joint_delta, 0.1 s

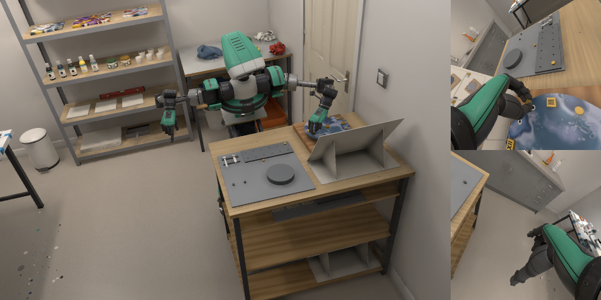R joints 118 106 -71 121 83 -90 32, 399 -474 177, -1 0 -100, 94 -35 0, 70, tips 15 -12 123, 16 102 125, 6 44 74, -10 40 66, -22 39 60. L joints 83 67 -49 97 104 -81 -32, 537 275 97, -1 0 -100, -50 87 0, 6, tips 15 -37 124, 23 -57 125, 7 -58 125, -10 -42 56, -22 -42 51. Torso joints 158. Base. Camera 2097 -416 1246, -80 10 -59, 21 97 -12

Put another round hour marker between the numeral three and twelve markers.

R499500499500499501500499t500500500i500503499m500500500r500500500l500500500 L492506500495502503487494t501490496i499504499m500505498r500500500l501500500 B500500500
